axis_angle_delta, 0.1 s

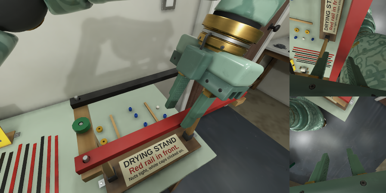R 325 -300 1162, -1 -1 -100, 95 -32 0, 40. L 321 -56 1152, -17 29 -94, -88 -48 0, 40. Base. Head 2 44. Camera 164 3 1339, 72 3 -69, 4 -100 0

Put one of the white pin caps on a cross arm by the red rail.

right position: 0.0 0.0 0.0
left position: 2.0 1.6 2.7; rotation: -0.16 0.00 -0.99 3.0
base: 0.0 0.0 0.0
